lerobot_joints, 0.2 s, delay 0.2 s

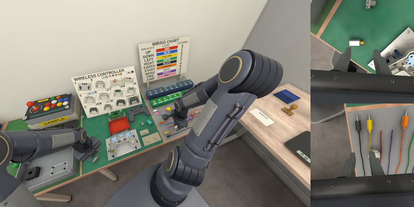R joints 48 8 10 132 -33 32 -86, 256 -378 882, 0 0 -100, 97 -25 0, 28. L joints -34 43 -20 113 -10 33 47, 405 89 857, 0 0 -100, 35 -94 0, 45. Torso joints 516. Base. Camera 35 -48 1528, 53 -40 -75, -60 -80 0
{"right_j1.pos": 48.0, "right_j2.pos": 7.7, "right_j3.pos": 10.4, "right_j4.pos": 132.1, "right_j5.pos": -33.1, "right_j6.pos": 31.9, "right_j7.pos": -86.2, "right_grip.pos": 25, "left_j1.pos": -34.1, "left_j2.pos": 43.3, "left_j3.pos": -20.5, "left_j4.pos": 112.6, "left_j5.pos": -9.9, "left_j6.pos": 32.7, "left_j7.pos": 47.4, "left_grip.pos": 41, "t1.pos": 516.0, "forward.pos": 0.0, "left.pos": 0.0, "turn_left.pos": 0.0}

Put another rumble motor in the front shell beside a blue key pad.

{"right_j1.pos": 48.0, "right_j2.pos": 7.7, "right_j3.pos": 10.4, "right_j4.pos": 132.1, "right_j5.pos": -33.1, "right_j6.pos": 31.9, "right_j7.pos": -86.3, "right_grip.pos": 25, "left_j1.pos": -33.1, "left_j2.pos": 45.2, "left_j3.pos": -23.1, "left_j4.pos": 113.0, "left_j5.pos": -6.6, "left_j6.pos": 30.1, "left_j7.pos": 53.3, "left_grip.pos": 41, "t1.pos": 516.0, "forward.pos": 0.0, "left.pos": 0.0, "turn_left.pos": 0.0}
